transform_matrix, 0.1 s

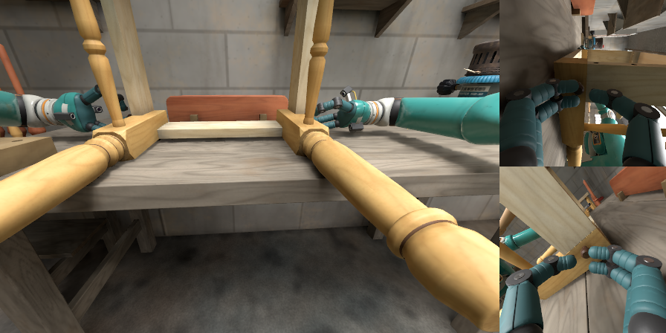R 645 -204 733, 0 100 -3, 80 -2 -59, 15, tips 0 -17 129, 12 15 130, -12 15 131. L 658 243 739, 1 -100 -5, -8 -5 100, 12, tips 0 17 128, 12 -13 130, -12 -11 131. Base. Head -5 23. Camera 174 -9 797, 92 -8 -39, -9 -100 0
right matrix: 0.594 0.804 0.000 0.645 0.027 -0.020 0.999 -0.204 0.804 -0.594 -0.033 0.733; gripper: 0.015; thumb: 0.000 -0.017 0.129; index: 0.012 0.015 0.130; middle: -0.012 0.015 0.131
left matrix: 0.997 -0.080 0.012 0.658 0.008 -0.050 -0.999 0.243 0.080 0.996 -0.049 0.739; gripper: 0.012; thumb: 0.000 0.017 0.128; index: 0.012 -0.013 0.130; middle: -0.012 -0.011 0.131
base: 0.000 0.000 0.000
head: -0.088 0.400

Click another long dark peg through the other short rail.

right matrix: 0.595 0.804 0.011 0.646 -0.001 -0.012 1.000 -0.205 0.804 -0.595 -0.006 0.731; index: 0.012 0.016 0.130; middle: -0.012 0.015 0.130
left matrix: 0.997 -0.081 0.009 0.656 0.005 -0.042 -0.999 0.244 0.081 0.996 -0.041 0.733; gripper: 0.015; index: 0.012 -0.014 0.130; middle: -0.012 -0.017 0.131
head: -0.088 0.397
